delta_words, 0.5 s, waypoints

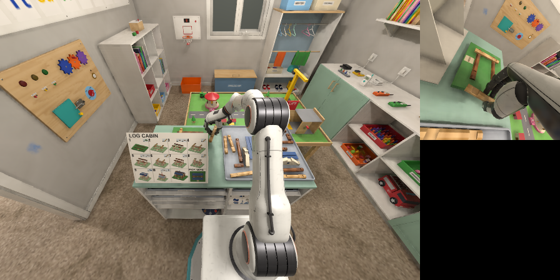R 22 695 697, 1 100 1, -95 1 31, 17, tips 21 46 176, 34 84 178, 9 85 178, -15 61 79, -31 60 72. Base. Head 0 48. Camera 774, 0 74 67, 100 0 0

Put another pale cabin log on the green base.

R left 98 down 7 near 3 ccw 15 close 15t501513496i499494498m500494497r500501500l501500500 B500500500 E499500
